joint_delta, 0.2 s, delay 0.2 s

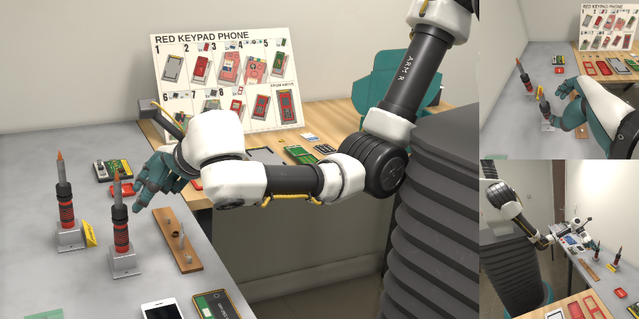R joints 23 -2 83 -51 -96 125, 508 -365 140, 49 -30 -82, -53 -85 0, 44, tips 15 17 124, 24 77 125, 6 77 126, -10 40 66, -21 40 59. Torso joints 399. Base. Camera 830 370 583, -53 -74 -42, -82 57 3

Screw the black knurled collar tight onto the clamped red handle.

R476492635477432410500t500499500i500501500m500500500r500500500l500500500 B500500500
